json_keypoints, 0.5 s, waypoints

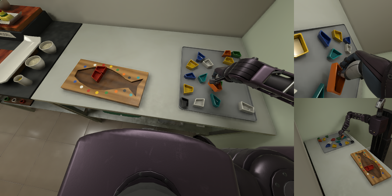R 428 -317 76, -7 -29 -95, 100 1 -8, 0, tips 12 34 105, 20 45 105, 5 44 106, -8 35 47, -18 35 43. Base. Camera 110 3 503, 41 5 -91, 11 -99 0
{"arm": {"points": [437.1, -283.0, 190.6, 418.3, -317.6, 76.8, 438.2, -317.3, 75.2], "thumb": [12.5, 33.8, 104.7], "index": [20.4, 45.0, 105.0], "middle": [5.4, 44.4, 105.7], "ring": [-8.1, 35.3, 47.3], "little": [-18.3, 34.8, 42.8]}, "base": [0.0, 0.0, 0.000]}

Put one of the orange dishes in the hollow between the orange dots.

{"arm": {"points": [413.6, -68.5, 189.5, 406.1, -113.0, 77.9, 423.4, -103.5, 74.7], "thumb": [14.3, 49.4, 98.3], "index": [18.7, 38.4, 102.3], "middle": [4.3, 36.1, 101.7], "ring": [-8.2, 35.4, 47.1], "little": [-18.1, 34.8, 42.8]}}
